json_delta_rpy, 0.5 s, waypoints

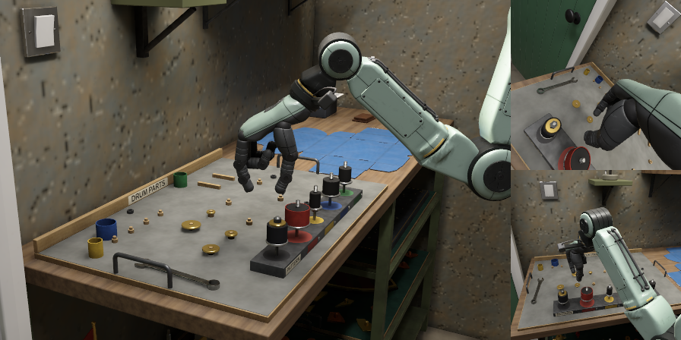R 459 284 139, -1 0 -100, 89 45 -1, 22, tips 20 27 149, 20 84 150, 8 52 90, -13 48 79. Base. Camera -164 1154 514, 57 -76 -31, -80 -60 1

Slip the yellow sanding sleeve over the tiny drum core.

{"arm": {"position": {"x": 84.0, "y": 82.6, "z": -12.1}, "rotation": {"roll": 0.2, "pitch": -0.6, "yaw": 3.0}, "grip": 0.13, "thumb": {"thumb_x": -0.1, "thumb_y": 3.0, "thumb_z": -0.2}, "index": {"index_x": -0.3, "index_y": -1.5, "index_z": -0.1}, "middle": {"middle_x": 0.1, "middle_y": 0.1, "middle_z": -0.2}, "ring": {"ring_x": 0.0, "ring_y": 0.0, "ring_z": 0.2}}, "base": {"forward": 0.1, "left": 0.0, "turn_left": 0.0}}
